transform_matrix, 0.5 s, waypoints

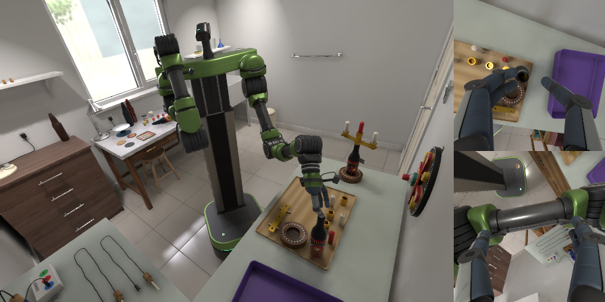R 275 -199 1382, 0 0 -100, 100 0 0, 126, tips 0 -75 146, 12 74 147, -12 74 147. L 775 181 1043, 32 19 -93, 70 -70 10, 38, tips 0 28 146, 12 -27 146, -12 -27 146. Base. Camera 1209 -219 1662, -83 17 -53, 28 95 -13
right matrix: 0.000 1.000 -0.003 0.275 1.000 0.000 0.000 -0.199 0.000 -0.003 -1.000 1.382; gripper: 0.126; thumb: 0.000 -0.075 0.146; index: 0.012 0.074 0.147; middle: -0.012 0.074 0.147
left matrix: 0.634 0.702 0.323 0.775 0.685 -0.704 0.186 0.181 0.358 0.103 -0.928 1.043; gripper: 0.038; thumb: 0.000 0.028 0.146; index: 0.012 -0.027 0.146; middle: -0.012 -0.027 0.146
base: 0.000 0.000 0.000

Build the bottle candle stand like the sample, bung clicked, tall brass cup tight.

right matrix: 0.000 1.000 -0.003 0.275 1.000 0.000 0.001 -0.199 0.001 -0.003 -1.000 1.382
left matrix: 0.545 0.839 0.005 0.780 0.839 -0.545 0.007 0.185 0.008 0.000 -1.000 1.034
